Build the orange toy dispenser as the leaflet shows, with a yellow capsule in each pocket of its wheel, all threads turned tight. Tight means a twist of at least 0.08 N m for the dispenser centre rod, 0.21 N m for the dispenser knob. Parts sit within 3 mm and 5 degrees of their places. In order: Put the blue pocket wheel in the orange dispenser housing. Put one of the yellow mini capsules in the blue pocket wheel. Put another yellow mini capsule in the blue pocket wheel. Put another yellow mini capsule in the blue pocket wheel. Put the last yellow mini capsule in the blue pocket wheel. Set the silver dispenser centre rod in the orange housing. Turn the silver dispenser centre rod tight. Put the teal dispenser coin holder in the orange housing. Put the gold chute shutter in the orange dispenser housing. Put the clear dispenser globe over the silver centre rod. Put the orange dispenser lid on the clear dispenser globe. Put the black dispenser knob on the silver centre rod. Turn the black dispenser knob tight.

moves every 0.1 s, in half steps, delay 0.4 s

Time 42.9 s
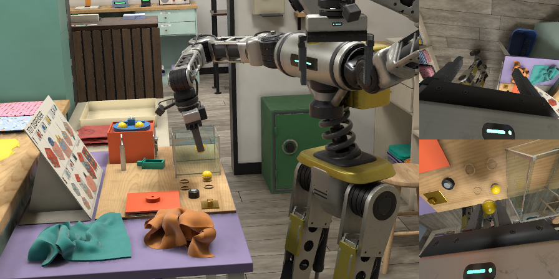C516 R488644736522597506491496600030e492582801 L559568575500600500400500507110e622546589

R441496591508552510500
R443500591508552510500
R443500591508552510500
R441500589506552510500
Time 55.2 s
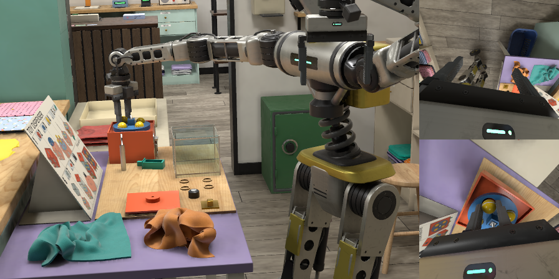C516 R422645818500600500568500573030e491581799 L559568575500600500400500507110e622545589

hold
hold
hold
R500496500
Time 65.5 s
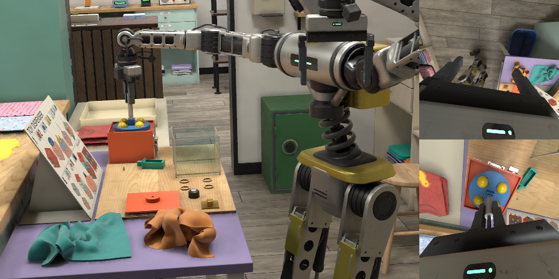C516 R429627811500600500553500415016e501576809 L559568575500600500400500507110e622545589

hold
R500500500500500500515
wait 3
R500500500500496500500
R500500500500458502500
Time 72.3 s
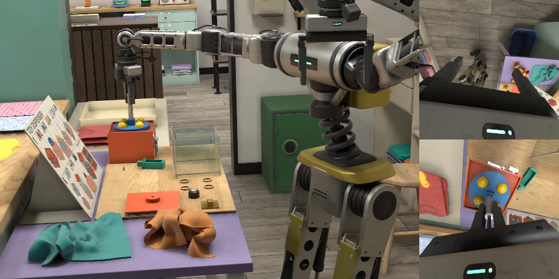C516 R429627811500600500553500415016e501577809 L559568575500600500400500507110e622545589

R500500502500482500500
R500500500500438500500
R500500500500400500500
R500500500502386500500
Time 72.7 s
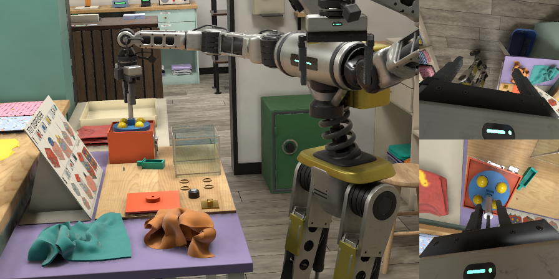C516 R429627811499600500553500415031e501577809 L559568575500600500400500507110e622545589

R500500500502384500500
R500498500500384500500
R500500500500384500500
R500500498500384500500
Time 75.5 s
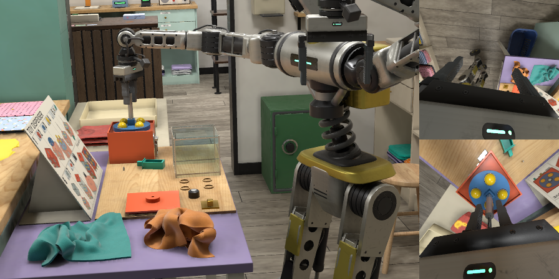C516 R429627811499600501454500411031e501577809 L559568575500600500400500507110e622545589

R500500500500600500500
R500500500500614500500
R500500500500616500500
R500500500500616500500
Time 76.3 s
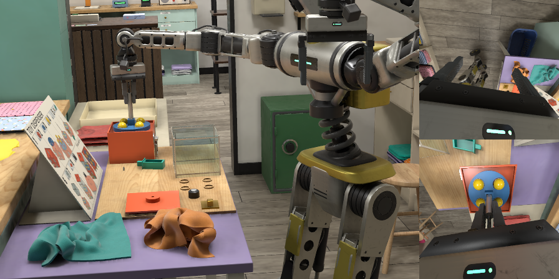C516 R429627811500600501401500488016e501577809 L559568575500600500400500507110e622545589

R502502500500616502500
R502502500500616502500
R502502500500616502500
R502502500500616502500
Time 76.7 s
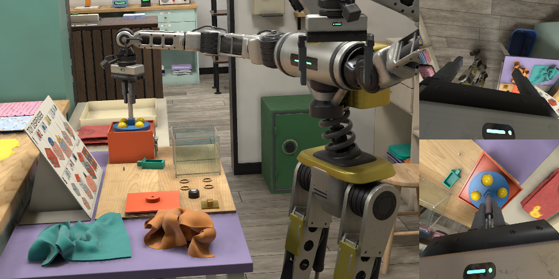C516 R429627811500600501420500560016e500578809 L559568575500600500400500507110e622545589

R502502500500616502500e504492502 Le498500500
R502502498500616500500
R502502498500616500500
R502502498500614502500
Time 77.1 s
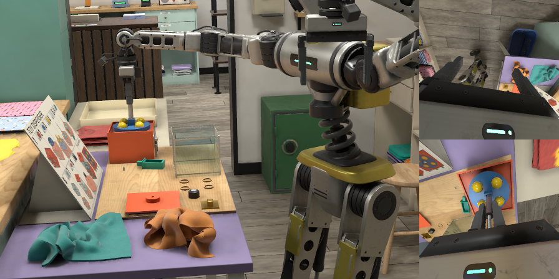C516 R429627811500600500505500600016e500578809 L559568575500600500400500507110e622545589

R502502498500614502500
R502502498500616500500
R500502498500616500500
R500502498500614502500
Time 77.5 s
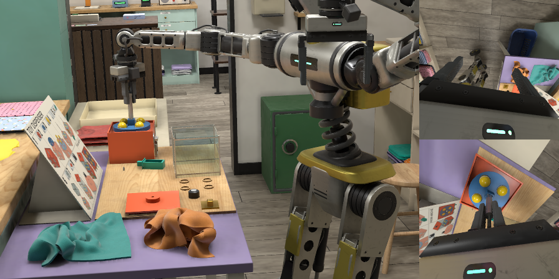C516 R429627811500600500580500560016e501577809 L559568575500600500400500507110e622546589

R500502498500614502500
R500502498500616502500
R500502498500598502500
R500502498500552502500
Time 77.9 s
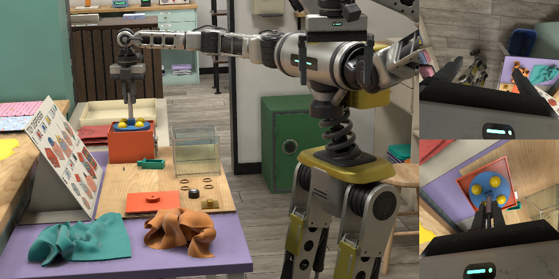C516 R429627811500600500597500477016e501577809 L559568575500600500400500507110e622545589

R500502498500516502500
hold
hold
R500500500500500500500
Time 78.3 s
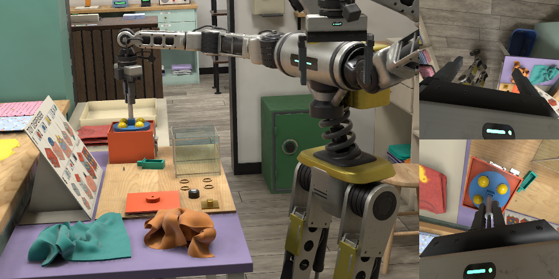C516 R429627811500600500555500417016e501578809 L559568575500600500400500507110e622545589

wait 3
R500500500500498500515
hold
R500500500500500500500
hold
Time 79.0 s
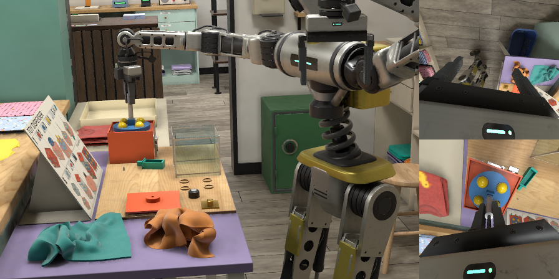C516 R429627811500600500552500415016e501578809 L559568575500600500400500507110e622545589

R500500500500488500500
R500500498500446502500
R498500498500404502500
R498500500500388500500
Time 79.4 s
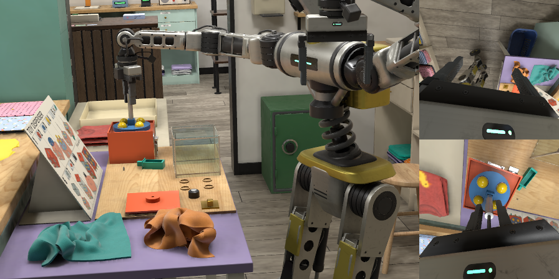C516 R429627811500600500553500415031e501578809 L559568575500600500400500507110e622545589

R500502500500384500500
R500500500500384500500
R500500500502384500500
R500500500502384500500
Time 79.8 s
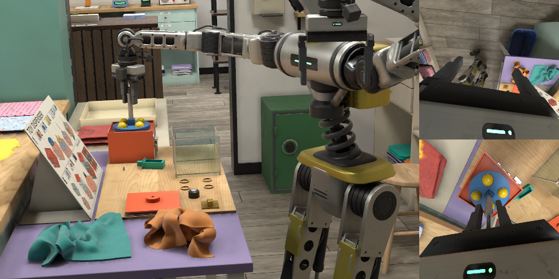C516 R429627811499600500587501450031e501578809 L559568575500600500400500507110e622545589

R500500500500384500500
R500500500500384500500
R500500500500384500500
R500500500500386500500
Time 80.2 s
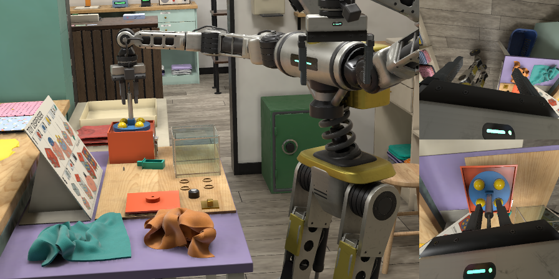C516 R429627811500600500594500535031e501578809 L559568575500600500400500507110e622545589

R500500500502386500500
R500500500502384500500
R502500500500384500500
R500500500500384500500
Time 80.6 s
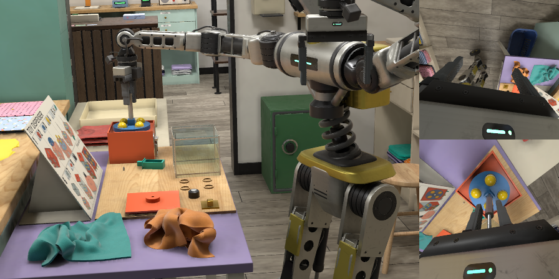C516 R429627811500600500534500594031e501578809 L559568575500600500400500507110e622545589

R500498502500384500500
R500498500500384500500
R500500500500386500500
R500500500500386500500
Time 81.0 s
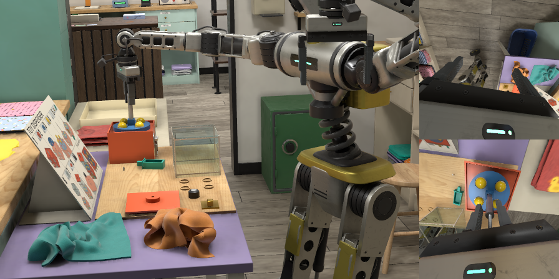C516 R429627811500600500450500586031e501578809 L559568575500600500400500507110e622545589

R500500500502384500500e500492500 Le500500500
R500500500502384500500
R500500500500384500500
R500500500500384498500
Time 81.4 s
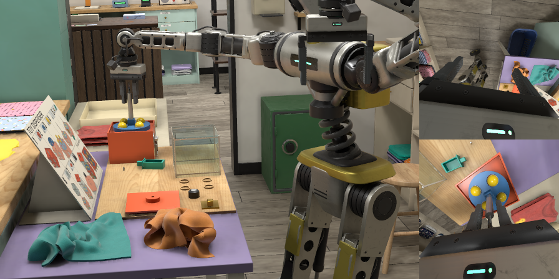C516 R429627811500600500402500517031e501578809 L559568575500600500400500507110e622545589

R498500500500396500500
R500500500500438500500
R500500500500480500470
R500500500
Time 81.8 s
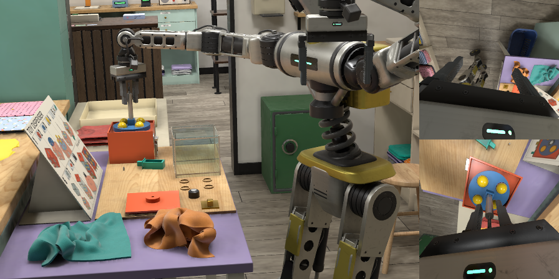C516 R429627811499600501424500435031e501577809 L559568575500600500400500507110e622545589

R500500500500500500500
hold
R500500500500512500500
R500500500500554500500
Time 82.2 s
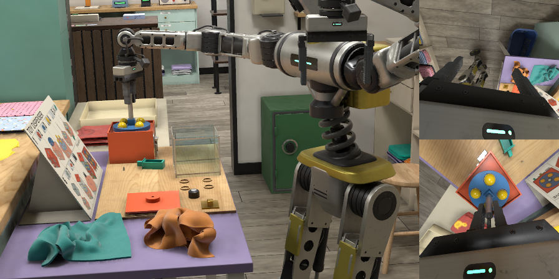C516 R429627811499600500454500411015e501578809 L559568575500600500400500507110e622545589

R500500500500594500500
R500500500500612500500
R500500500500616500500
R500500500500616500500
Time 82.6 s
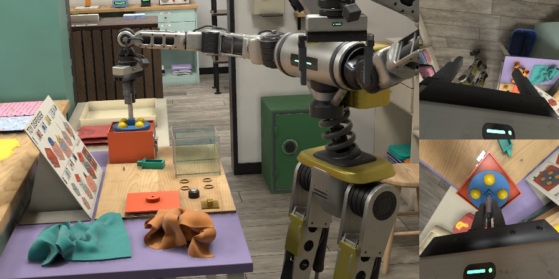C516 R429627811499600500446500416016e501578809 L559568575500600500400500507110e622545589

R500500500500616500500
R500500500500616500500
R500500500500614502500
R500500500500614502500
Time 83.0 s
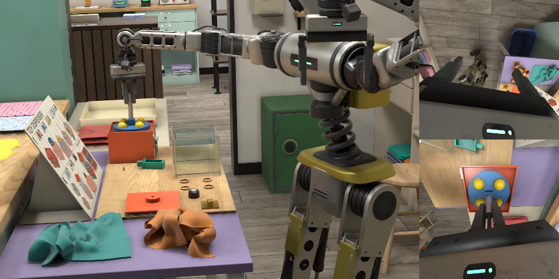C516 R429627811500600501401500484016e501578809 L559568575500600500400500507110e622545589

R500500500500616502500
R500500500500616502500
R500500500500616502500
R500500500500616502500
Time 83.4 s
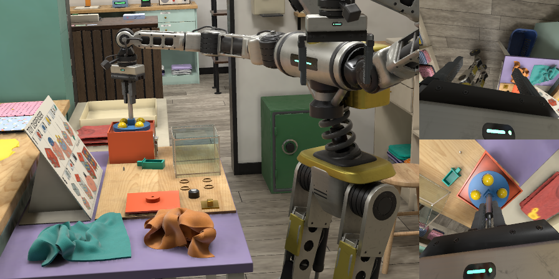C516 R429627811500600501424500565016e501578809 L559568575500600500400500507110e622545589

R500500500500616502500
R500500498500616502500
R500500498500616502500e504492504 Le500500500
R500500498500614502500
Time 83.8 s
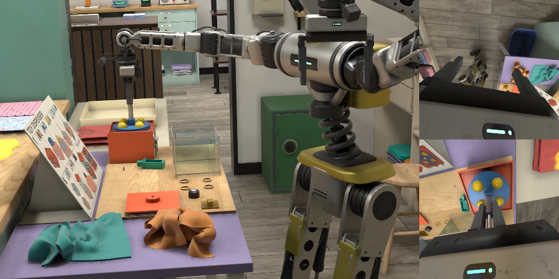C516 R429627811501600500501500600016e500578808 L559568575500600500400500507110e622545589

R500500498500614502500
R500500498500616500500
R500500498500616500500
R500500498500614502500
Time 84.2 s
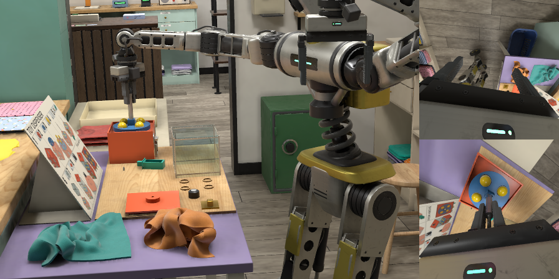C516 R429627811500600500577500563016e501578809 L559568575500600500400500507110e622545589

R500502498500614502500
R500502498500616500500
R500500498500606500500
R500500498500562500500
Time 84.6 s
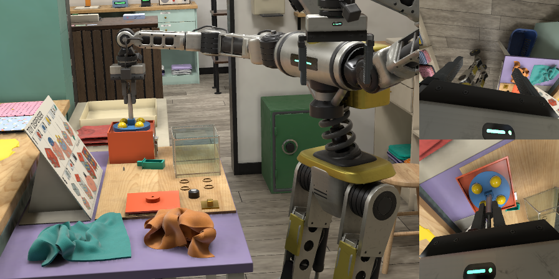C516 R429627811500600500598500482016e501578809 L559568575500600500400500507110e622545589

R500500498500520500500
hold
hold
R500500498500500500515
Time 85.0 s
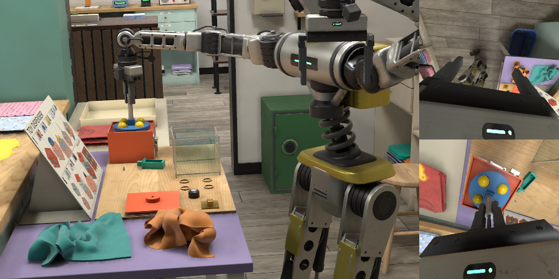C516 R429627811500600500556500417016e501578809 L559568575500600500400500507110e622545589

hold
hold
hold
R500502502500488500500
R500500502500446500500
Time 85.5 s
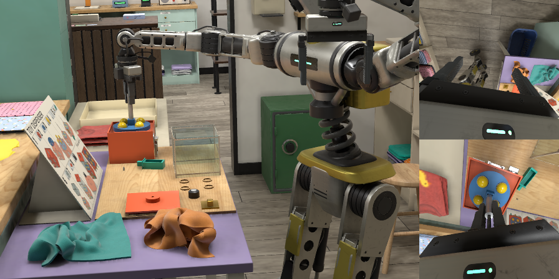C516 R429627811500600500553500415027e501578809 L559568575500600500400500507110e622545589

R500500500500406500500
R500500500500388500500
R500500500500384500500
R500500500500384502500
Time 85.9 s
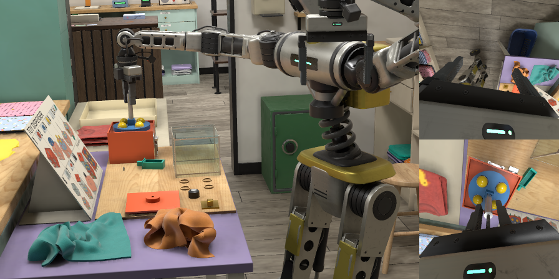C516 R429627811500600500556500417031e501578809 L559568575500600500400500507110e622545589

R500500500500384502500
R500500500502386500500
R500500500502386500500
R500498500500384500500
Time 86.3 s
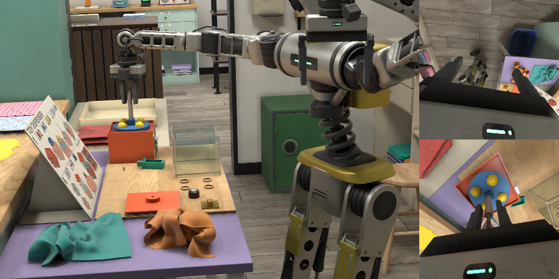C516 R429627811500600500598500481031e501578809 L559568575500600500400500507110e622545589

R500498500500384500500
R500500500500384500500
R500500500502384500500e500492500 Le498500500
R500500500502384500500
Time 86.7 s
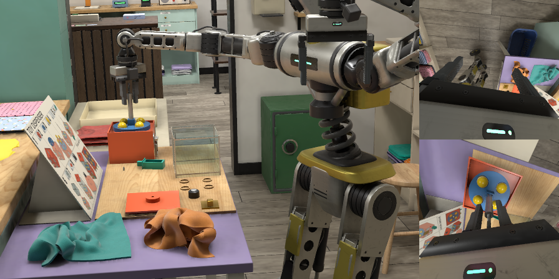C516 R429627811500600500578500562031e501578809 L559568575500600500400500507110e622545589

R500498500500384500500
R500502502500386498500
R500500500500386500500
R500500500500384500500
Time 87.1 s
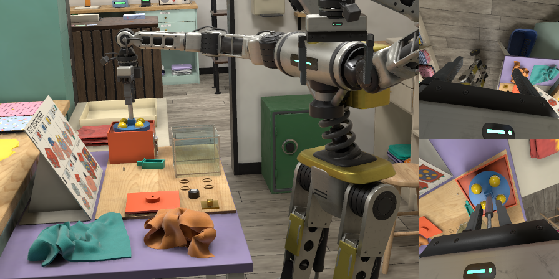C516 R429627811500600500502500600031e501578809 L559568575500600500400500507110e622546589

R500500500500384500500
R500500500500384500500
R500500500500384500500
R500500500500384500500
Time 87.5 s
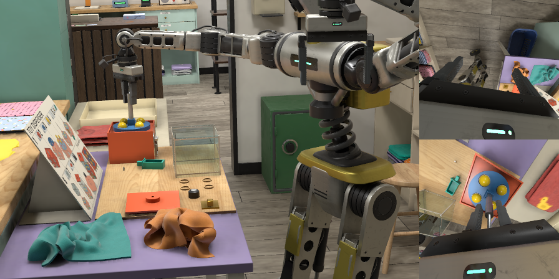C516 R429627811500600500433500574031e501578809 L559568575500600500400500507110e622546589

R500500500502384500500
R500500500502386500500
R500500500500396500500
R500500500500438500500
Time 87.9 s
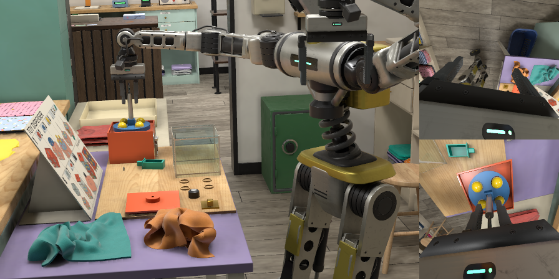C516 R429627811500600500401500484031e501578809 L559568575500600500400500507110e622546589

R500500500500480500470
hold
hold
hold
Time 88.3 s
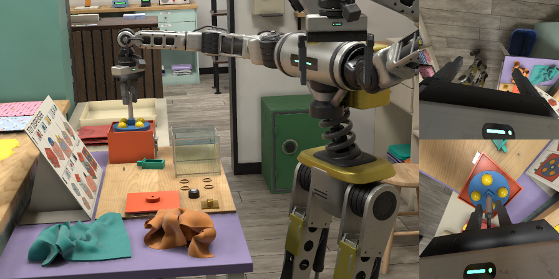C516 R429627811499600500446500416031e501578809 L559568575500600500400500507110e622546589

R500500500500510500500
R500500500500552500500
R500500500500594500500
R500500500500612500500
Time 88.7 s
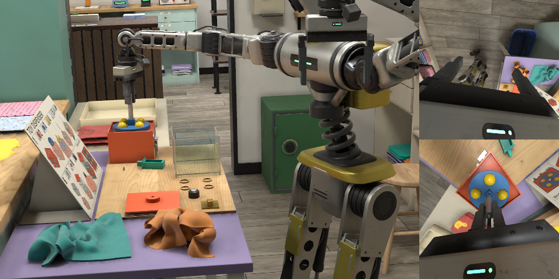C516 R429627811499600500453500412016e501578809 L559568575500600500400500507110e622546589

R500500500498616500500
R500500500498616500500
R500500500500616500500
R500500500498616500500
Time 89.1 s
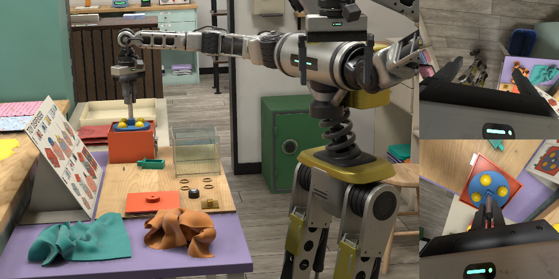C516 R429627811499600501424500435016e501578809 L559568575500600500400500507110e622546589

R500500500498616502500e502494504
R500500500500616502500
R502500500500616502500
R502500500500616502500
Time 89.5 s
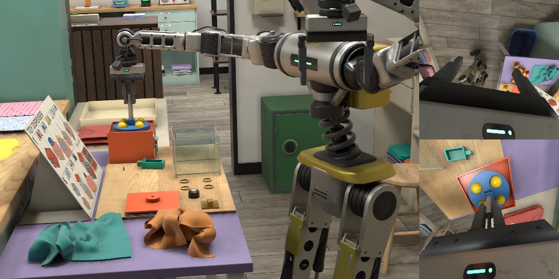C516 R429627811500600501401500516016e501578809 L559568575500600500400500507110e622546589

R502500500500614502500
R502500500500614502500
R502500500500616502500
R502500498500616500500
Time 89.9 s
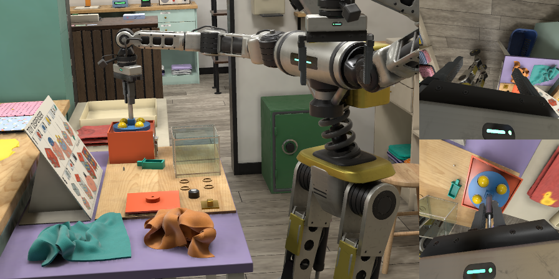C516 R429627811500600500449500586016e500578809 L559568575500600500400500507110e622545589

R502500498500616500500
R502500498500616500500
R502500498500616502500
R502500498500614502500
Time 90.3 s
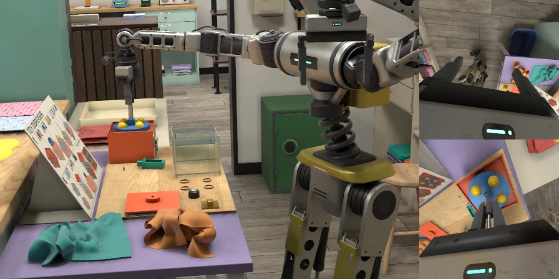C516 R429627811500600500522500598016e501578809 L559568575500600500400500507110e622545589

R500500498500614500500
R500500498498616500500
R500500498498618502500
R500500500500618502500
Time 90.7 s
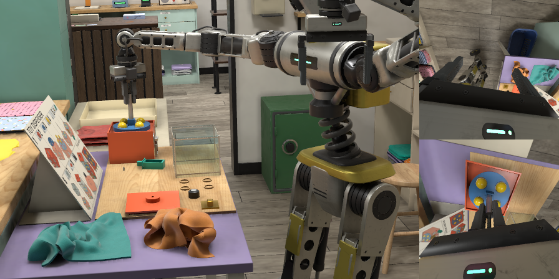C516 R429627811500600500594500535016e501578809 L559568575500600500400500507110e622545589

R500500500500606502500
R500500500500564502500
hold
hold
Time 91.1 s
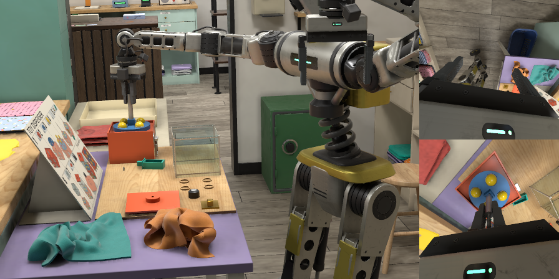C516 R429627811500600500592500462016e501578809 L559568575500600500400500507110e622545589

R500500500500502500514
hold
hold
hold
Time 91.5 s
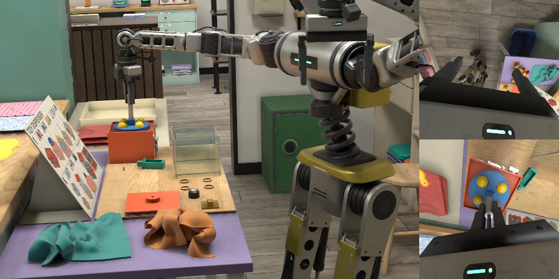C516 R429627811500600500554500416016e501579809 L559568575500600500400500507110e622545589

R500498500
R500480500
R500458500
R500432500
